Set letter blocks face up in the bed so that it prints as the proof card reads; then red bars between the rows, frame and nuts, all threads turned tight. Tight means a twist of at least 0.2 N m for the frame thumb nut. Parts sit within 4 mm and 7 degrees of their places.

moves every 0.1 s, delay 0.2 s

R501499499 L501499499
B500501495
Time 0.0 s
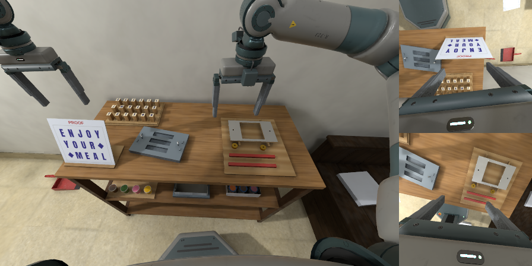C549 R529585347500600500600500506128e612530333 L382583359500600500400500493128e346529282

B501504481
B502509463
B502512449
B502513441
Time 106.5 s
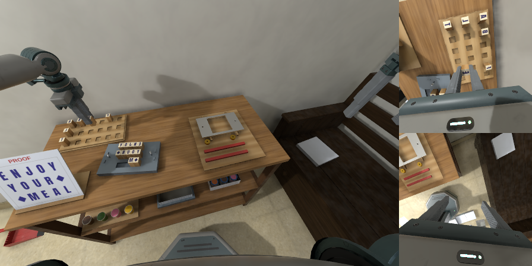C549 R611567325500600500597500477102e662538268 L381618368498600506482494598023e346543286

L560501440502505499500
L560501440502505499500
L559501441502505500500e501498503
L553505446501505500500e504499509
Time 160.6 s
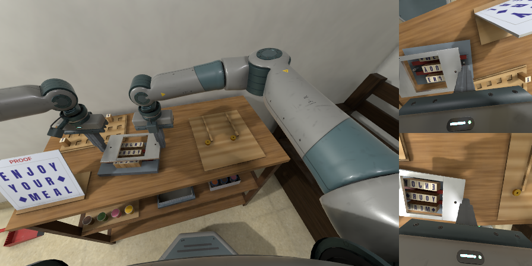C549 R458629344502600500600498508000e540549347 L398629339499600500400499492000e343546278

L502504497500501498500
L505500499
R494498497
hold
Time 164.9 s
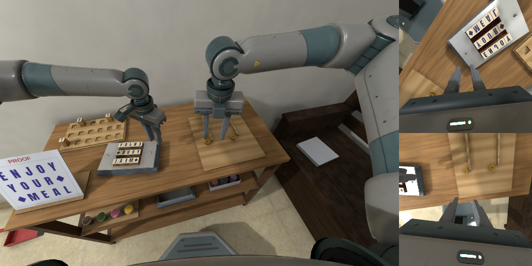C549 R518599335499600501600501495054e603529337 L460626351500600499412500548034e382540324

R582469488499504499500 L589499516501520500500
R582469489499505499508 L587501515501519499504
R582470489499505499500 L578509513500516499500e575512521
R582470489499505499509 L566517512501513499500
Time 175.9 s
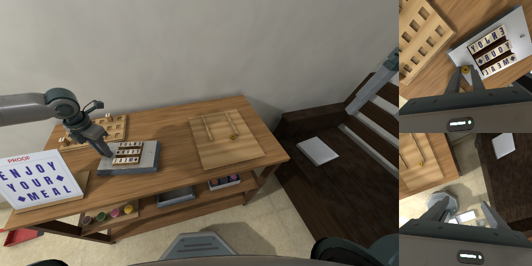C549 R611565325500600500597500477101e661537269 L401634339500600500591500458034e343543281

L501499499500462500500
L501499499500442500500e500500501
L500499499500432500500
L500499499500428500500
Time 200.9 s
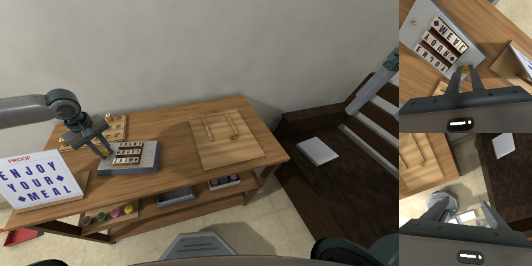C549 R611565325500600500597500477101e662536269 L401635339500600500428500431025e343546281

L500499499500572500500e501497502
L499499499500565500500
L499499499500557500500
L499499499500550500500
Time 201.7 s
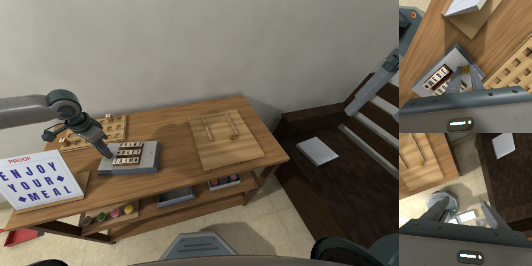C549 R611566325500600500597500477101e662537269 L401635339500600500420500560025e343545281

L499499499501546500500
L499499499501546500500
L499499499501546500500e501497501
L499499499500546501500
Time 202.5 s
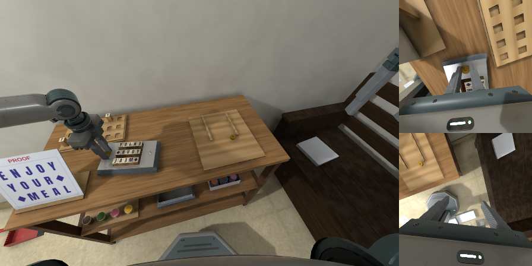C549 R611565325500600500597500477101e661536269 L401635339500600500511500599025e343544281

L498499500500545500500
L500499499500493500500
hold
hold
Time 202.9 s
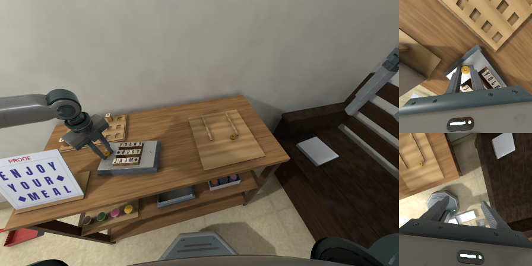C549 R611566325500600500597500477101e661537269 L401635339500600499556500583025e343545281

hold
hold
L500499499500509500500
L500499499500522500500
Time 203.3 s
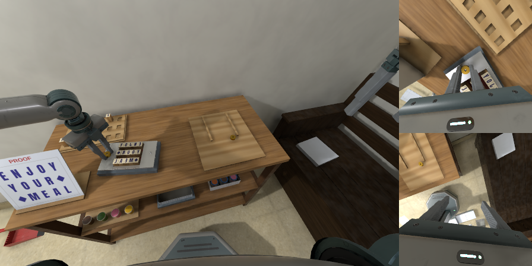C549 R611566325500600500597500477101e662537269 L401635339500600500537500593024e343545281

L500499499500534500500
L500499499500539500500e502498503
L500499499500541500500
L500499499500540500500
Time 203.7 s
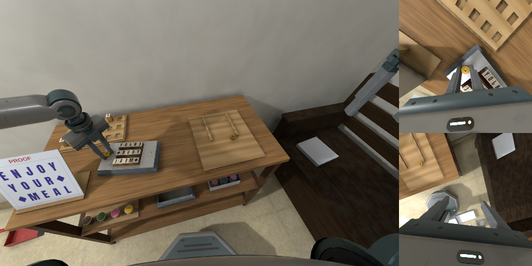C549 R611566325500600500597500477101e662537269 L401635339500600499557500582024e343545281

L500499499500539500500
L500499499501536500500
L500500499501525500500
L500500499500514499510
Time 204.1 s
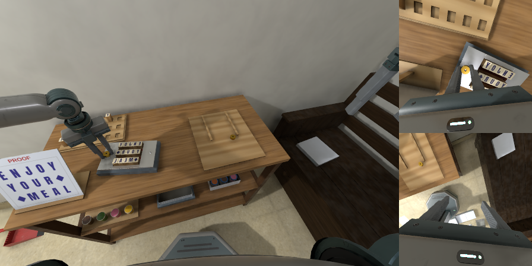C549 R611565325500600500597500477101e662536269 L401635339500600499586500550026e343544281

hold
hold
L500499499500501500500
hold
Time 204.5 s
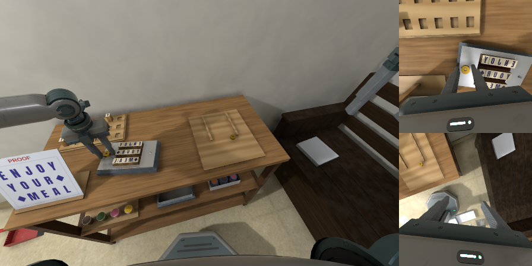C549 R611565325500600500597500477101e661536269 L401635339501600499594500535036e343545281

hold
hold
L500488499e501492501
L503477500501499500500
L514471502501494501500
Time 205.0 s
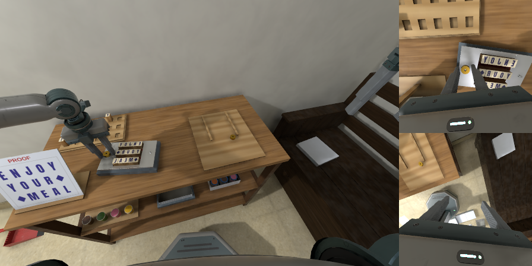C549 R611565325500600500597500477101e662536269 L401634339500600499594500535036e343544281

L529473505501488501500
L549481510500479500500
L566489514500471500503e537488556
L577496515500466500500e546489564
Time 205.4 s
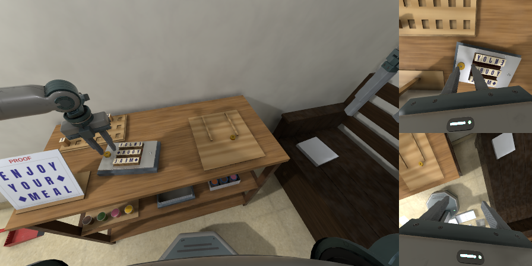C549 R611566325500600500597500477101e662537269 L409626341500600501589500546036e346540287

L581498516500464500500e554490566
L582499515500463499500e558494563
L582500515500463499500e563496560
L583500516501463499500e566499556
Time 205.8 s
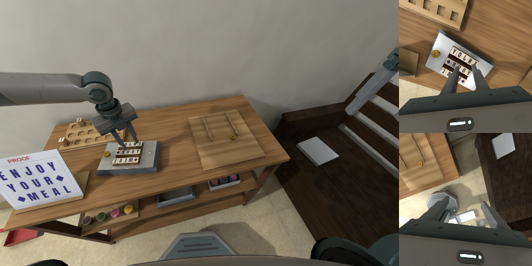C549 R611565325500600500597500477101e661536269 L434625346499600500565501576039e362536307

L583500516501463499500e571500552
L583500516500463499500e571501546
L583500516500463499503e574501541
L582500516501463499500e577501536
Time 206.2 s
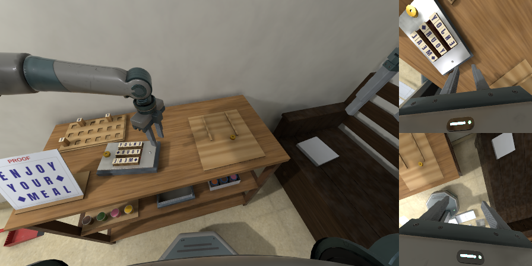C549 R611565325500600500597500477101e661536269 L461625352499600500528500596039e384536325

L582500515501463499500e579502531
L582500515501463499500e580505526
L582500515501463499500e581506521
L582500516501463499500e583507516
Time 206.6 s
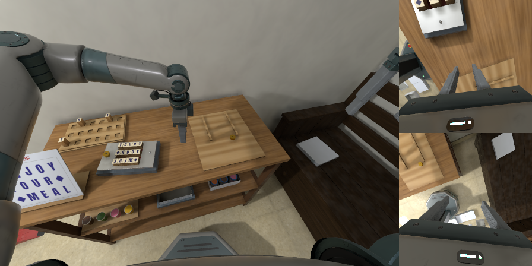C549 R611565325500600500597500477101e661536269 L488625357499600500487500599042e409536336

L582499516501463499500e582506510
L582500516501463499500e584508505
L580501516501463499500e583511500
L571509514501468499500e575515496
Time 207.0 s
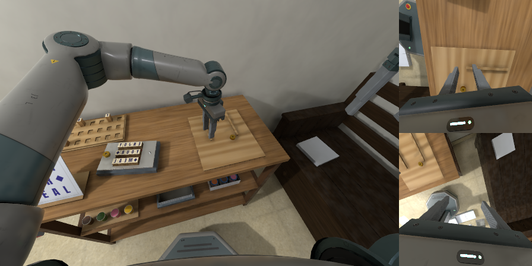C549 R611565325500600500597500477101e661536269 L515626363499600499447500585042e436537340

L558518511501475499500
L539526508501485499500
L522528505
L508521503
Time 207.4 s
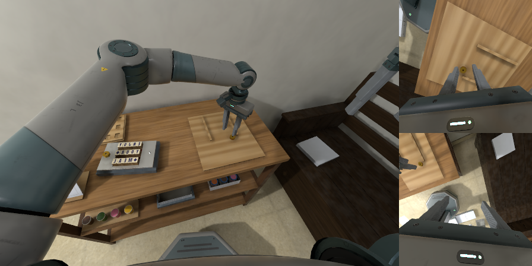C549 R610565325500600500597500477101e660536269 L536631367499600499424500565042e458543339

L502512501
hold
L499500499501500500500
hold
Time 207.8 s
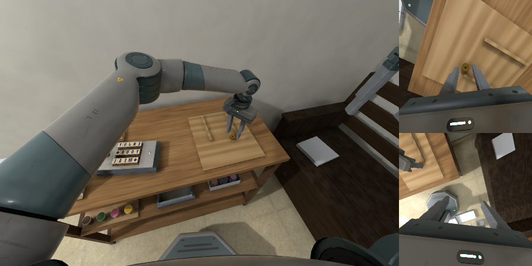C549 R610565325500600500597500477101e661536269 L539636368500600500422500563042e461547338

hold
L499506500500503500500
L500512501500507500496
L500517500
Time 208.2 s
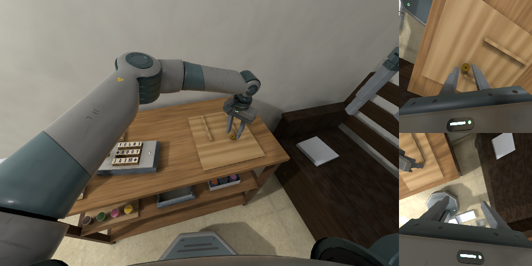C549 R610565325500600500597500477101e661536269 L538637368500600500423500564042e461547338

L500516500
L500511499
hold
hold
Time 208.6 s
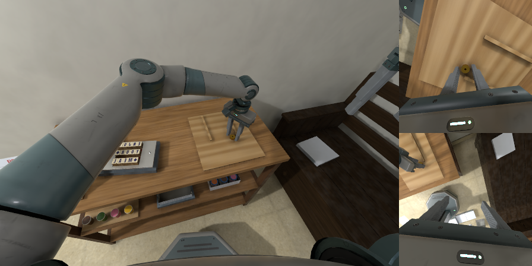C549 R610565325500600500597500477101e661536269 L539642368499600500426500568038e462551338

L499500499500500500479
hold
hold
hold
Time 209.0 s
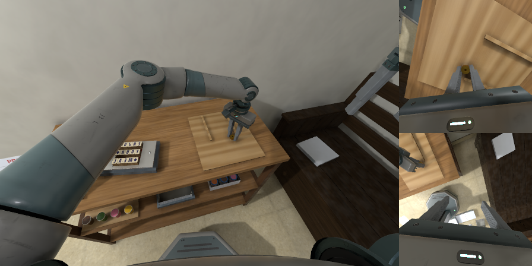C549 R610565325500600500597500477101e661536269 L539643368499600500426500568024e462552338

hold
L499499499501500499490
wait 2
L499499499500500500500
hold
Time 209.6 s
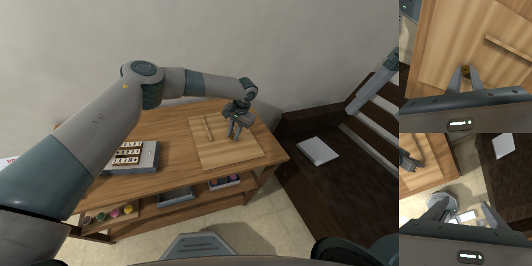C549 R610565325500600500597500477101e661536269 L539643368500600501426500568024e462552338

hold
L499486499
L498472499500499500500e500483500
L492457497500494500500e491471501
L483452494500486500500e482465502
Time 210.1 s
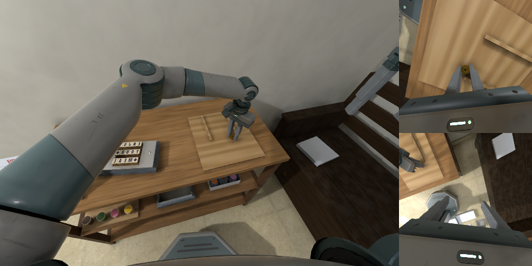C549 R610565325500600500597500477101e661536269 L539639368500600501426500568024e461550338

L466459489500476500500
L450471485499467500500
L435484481499461500500e437476503
L426492479499459500500e430480500
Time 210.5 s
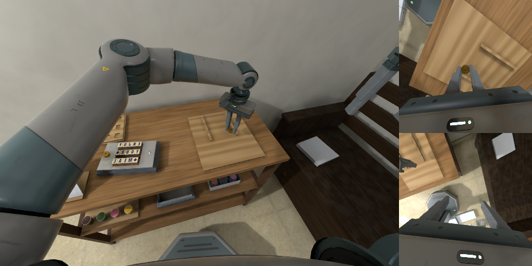C549 R610565325499600500597500477101e660536269 L530626366500600501413499549024e451538340

L422497477499458500500e427482496
L420499476499458500500e427485492
L420499475499458500500e426484487
L419500475499457500500e427487483
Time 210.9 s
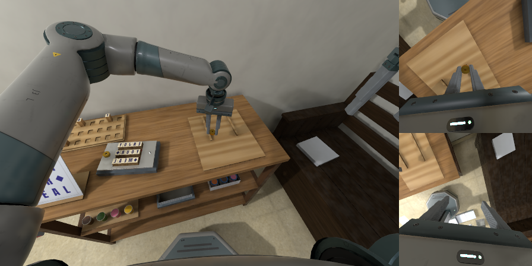C549 R610565325499600500597500477101e661536269 L506625359500600501400500505024e427531339

L419499475499457500500e428488479
L419500475499457500500e429492475
L419500476499458500500e429492470
L420500476499459500500e430495466
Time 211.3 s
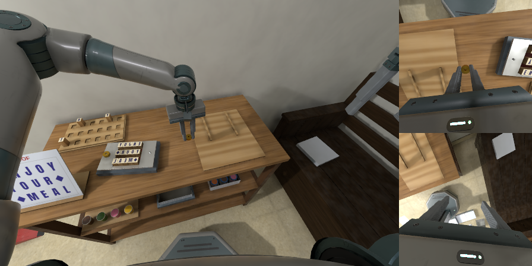C549 R611565325499600500597500477101e661536269 L481625352500600501409501458024e403527332

L423501477499464500500e433498463
L429503478499472500500e438501462
L445509482499482500500
L462513488
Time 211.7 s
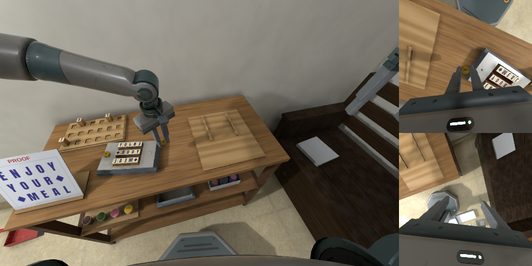C549 R611565325499600500597500477101e661536269 L456625345501600501434501425024e380525320

L479511493
hold
hold
hold
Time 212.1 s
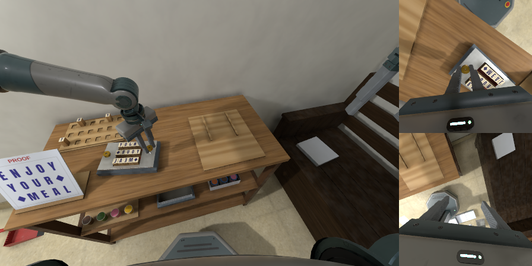C549 R611565325500600500597500477101e661536269 L446629342500600500440500420024e372528315

hold
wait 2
L499501499
L499503499
L499505499
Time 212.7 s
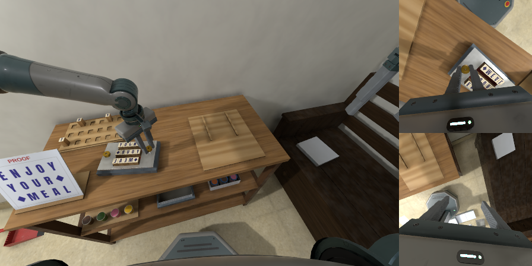C549 R611565325500600500597500477101e661536269 L446629342500600500440500420024e372528315

L498506499
L498506499501497500500
L498506499500490500500
L499505499500484500500
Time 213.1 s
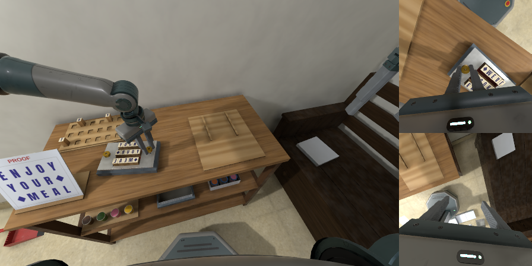C549 R611565325500600500597500477101e661536269 L446631342500600500441500420024e372529315

L499504500500480500500
L499502500500478500500
L499502500501478500500e503500502
L499502499501478500500
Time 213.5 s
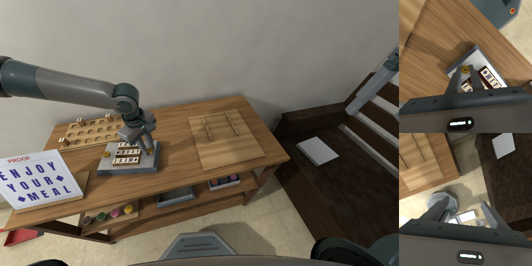C549 R611565325500600500597500477101e661536269 L446632342500600500458500409024e372531316

L499503499500478500500
L499503499500481500500
L499502499500487500500
hold
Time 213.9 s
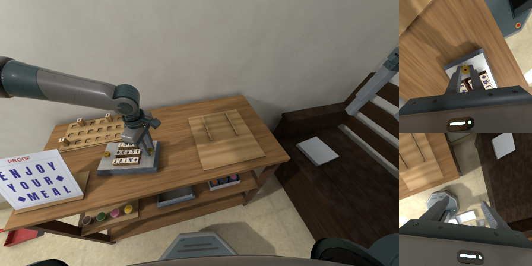C549 R611565325500600500597500477101e661536269 L446634342500600500481500402024e373531316

hold
hold
hold
L499500499500522500500
L499500499500545500500e502498501
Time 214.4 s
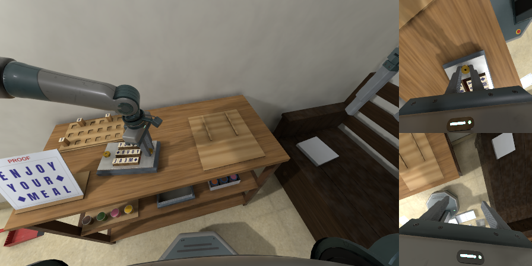C549 R611565325500600500597500477101e661536269 L446634342500600500486500401024e373531316

L499500499500564500500
L499500499500571500500
L499500499500573500500e501500501
L499500499500573500500
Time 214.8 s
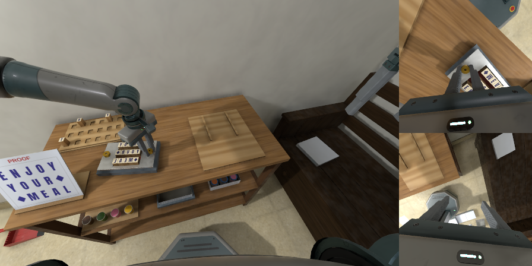C549 R611565325500600500597500477101e661536269 L446634342500600500433500426024e373531316

L499500499500574500500e502498501
L499500499500574500500
L498500499500574500500
L498500499500574500500e502498501
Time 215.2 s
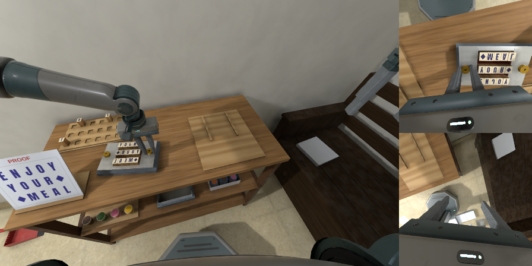C549 R611565325500600500597500477101e661536269 L446634342500600500400500499024e373530316

L498500499501574500500
L498500499501574501500
L498500499501574501500e501499501
L498500499500574501500
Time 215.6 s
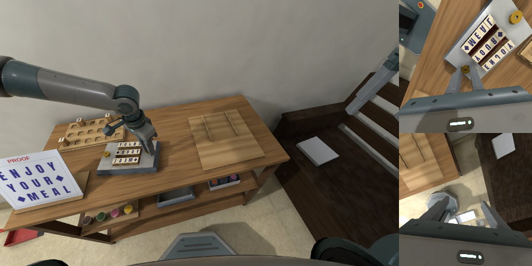C549 R611565325500600500597500477101e661536269 L446634342500600500432500574024e373530316

L497500499500574501500
L497500499501573501500e502499501
L497500500501573501500
L497499500501574501500
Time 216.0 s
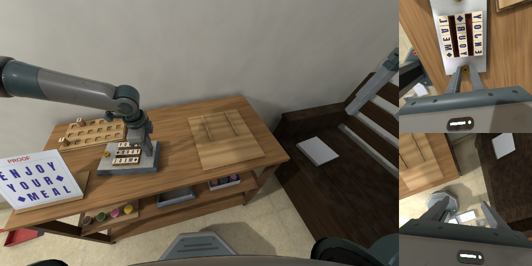C549 R611565325500600500597500477101e661536269 L446634342500600500509500600024e373530316

L497499500501574501500e502498501
L497499500501574501500
L498499500501574501500
L498499500501574501500e501499501
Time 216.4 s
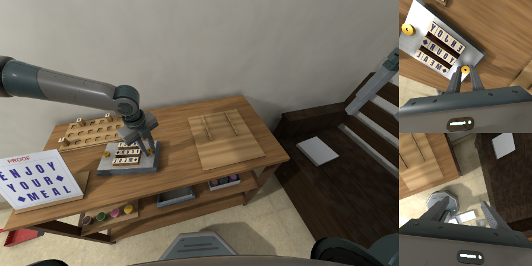C549 R611565325500600500597500477101e661536269 L446634342500600500580500560024e373530316

L498499500501574500500
L498499500501574500500e503497501
L498499500501574500500
L498499500501571500500
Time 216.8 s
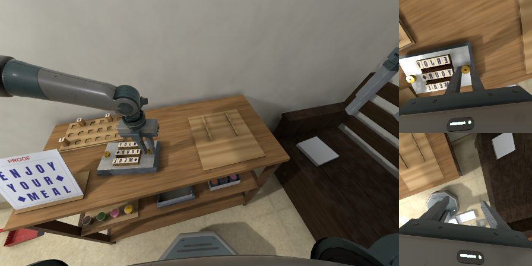C549 R611565325500600500597500477101e661536269 L446634342500600500598500482024e373530316

L498499500501558500500
L499499500501542500510e502499501
L499499500500524500509
L499499500500512500500
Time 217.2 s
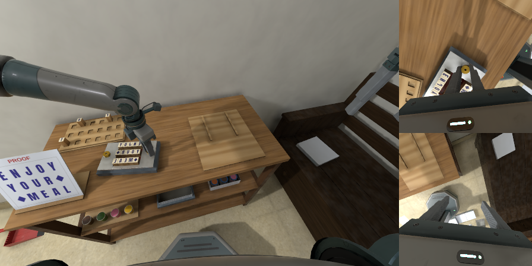C549 R611565325500600500597500477101e661536269 L446634342500600500564500423032e373529316

hold
L499499499501498500500
L499499499501477500500
L499499499500454500500e501501501
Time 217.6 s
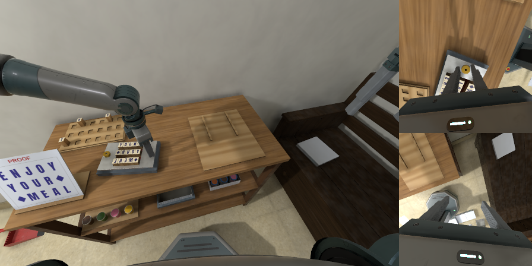C549 R611565325500600500597500477101e661536269 L446634342500600500556500417033e374529316

L499500499500437500500
L500500499500430500500e500501501
L500500499500428499500
L500499499500427499500e500500500
